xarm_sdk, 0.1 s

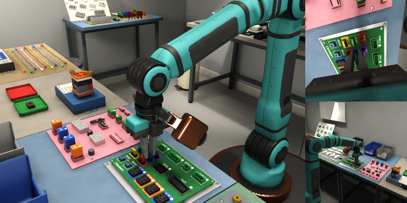R 631 149 37, 0 0 -100, -96 -26 0, 14. Camera 838 751 512, -30 -84 -45, -94 34 0
arm.set_servo_cartesian([631.0, 148.6, 36.5, 180.0, -0.2, -74.8])
arm.set_gripper_position(108)

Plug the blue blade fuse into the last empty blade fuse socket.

arm.set_servo_cartesian([631.4, 148.6, 36.5, 179.9, -0.2, -74.8])
